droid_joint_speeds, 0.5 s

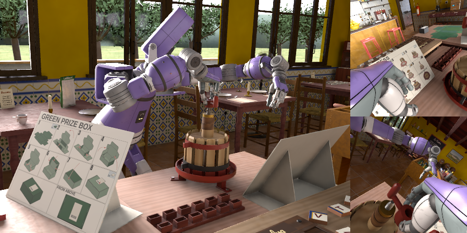R joints 117 43 -60 105 112 -72 -21, 464 -35 367, 2 19 -98, 10 98 19, 30, tips 15 24 124, 24 69 125, 7 70 125, -10 43 55. L joints 128 57 -84 63 123 -80 -25, 579 304 324, -21 -26 -94, -77 64 0, 30, tips 15 -24 124, 23 -69 125, 7 -69 125, -10 -40 66. Torso joints 381. Base. Camera 1252 -1227 616, -61 76 -22, 77 63 3

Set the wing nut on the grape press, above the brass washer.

[-0.04, -0.24, 0.01, -0.04, 0.12, -0.07, -0.24, 0.84, 0.000, -0.002, 0.000, 0.001, 0.002, 0.001, -0.001, 0.003, 0.001, 0.000, 0.000, 0.000, 0.00, 0.00, 0.00, 0.00, 0.00, 0.00, 0.00, 0.69, 0.000, 0.000, 0.000, 0.000, 0.000, 0.000, 0.000, 0.000, 0.000, 0.000, 0.000, 0.000, 0.000, 0.000, 0.000, 0.000]
